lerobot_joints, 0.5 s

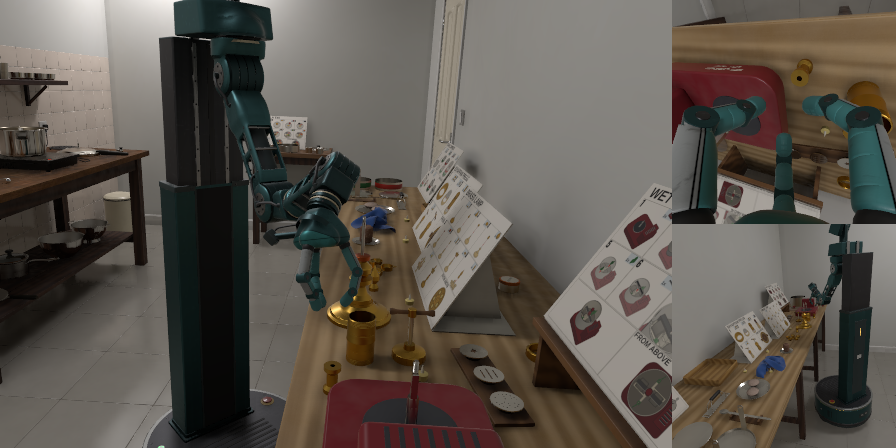R joints 6 30 92 -42 -86 -113, 608 -139 173, 33 -11 -94, -19 97 -18, 43, tips 0 -30 153, 26 15 152, -26 15 152. Torso joints 714. Base. Camera 1222 -672 535, -72 64 -26, 66 75 4
{"j1.pos": 5.8, "j2.pos": 29.7, "j3.pos": 91.9, "j4.pos": -41.9, "j5.pos": -86.4, "j6.pos": -112.7, "grip.pos": 29, "thumb_x.pos": 0.0, "thumb_y.pos": -29.7, "thumb_z.pos": 152.6, "index_x.pos": 26.0, "index_y.pos": 15.0, "index_z.pos": 152.4, "middle_x.pos": -25.5, "middle_y.pos": 14.7, "middle_z.pos": 151.9, "t1.pos": 713.7, "forward.pos": 0.0, "left.pos": 0.0, "turn_left.pos": 0.0}

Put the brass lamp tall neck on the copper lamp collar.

{"j1.pos": 3.0, "j2.pos": 34.2, "j3.pos": 71.9, "j4.pos": -49.1, "j5.pos": -84.3, "j6.pos": -97.8, "grip.pos": 29, "thumb_x.pos": 0.0, "thumb_y.pos": -29.7, "thumb_z.pos": 152.6, "index_x.pos": 25.4, "index_y.pos": 14.4, "index_z.pos": 151.8, "middle_x.pos": -25.7, "middle_y.pos": 14.7, "middle_z.pos": 152.0, "t1.pos": 713.7, "forward.pos": 0.0, "left.pos": 0.0, "turn_left.pos": 0.0}
